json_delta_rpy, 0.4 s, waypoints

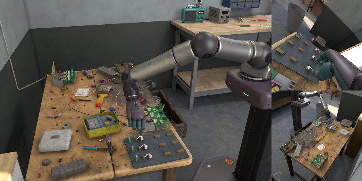R 628 28 70, -1 0 -100, -1 100 0, 12, tips 15 28 125, 15 65 125, 7 44 74, -10 40 66, -21 39 60. Base. Camera 860 867 714, -22 -86 -46, -97 25 -1

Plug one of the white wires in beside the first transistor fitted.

{"arm": {"position": {"x": -9.8, "y": 3.3, "z": -41.3}, "rotation": {"roll": 0.2, "pitch": -0.3, "yaw": -0.2}, "grip": 0.13, "thumb": {"thumb_x": 0.2, "thumb_y": 0.1, "thumb_z": 0.0}, "index": {"index_x": -0.1, "index_y": 0.2, "index_z": 0.0}, "middle": {"middle_x": 0.0, "middle_y": 0.0, "middle_z": 0.1}, "little": {"little_x": 0.2, "little_y": 0.2, "little_z": 0.0}}}
